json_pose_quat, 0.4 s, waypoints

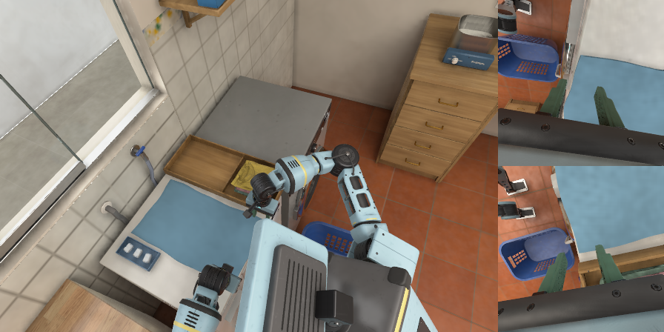R 491 -255 933, 5 11 -99, 100 6 6, 45. L 480 4 934, 8 -28 -96, 100 5 6, 44. Base. Camera 188 170 2023, 35 -46 -82, -87 -49 -10
{"right": {"position": [0.491, -0.255, 0.933], "rotation": [0.018, -0.685, -0.726, -0.056], "gripper": 0.045}, "left": {"position": [0.480, 0.004, 0.934], "rotation": [0.125, 0.686, 0.713, -0.075], "gripper": 0.044}, "base": [0.000, 0.000, 0.000]}

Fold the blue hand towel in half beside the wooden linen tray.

{"right": {"position": [0.486, -0.256, 0.866], "rotation": [0.016, -0.686, -0.726, -0.049]}, "left": {"position": [0.478, 0.000, 0.869], "rotation": [0.106, 0.686, 0.717, -0.067]}}
